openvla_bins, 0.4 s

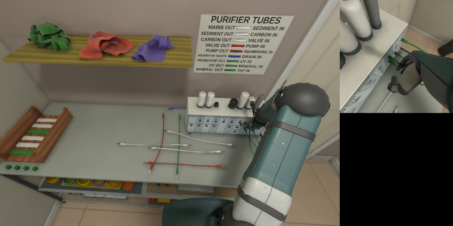R 450 83 930, -43 28 86, 89 27 36, 11, tips 18 28 106, 17 65 108, 7 44 74. Base. Head 2 48. Camera 1710, 0 -67 -74

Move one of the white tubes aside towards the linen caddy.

48 136 118 142 108 82 28 128 128 128 128 128 128 128 128 128 128 128 128 128 128
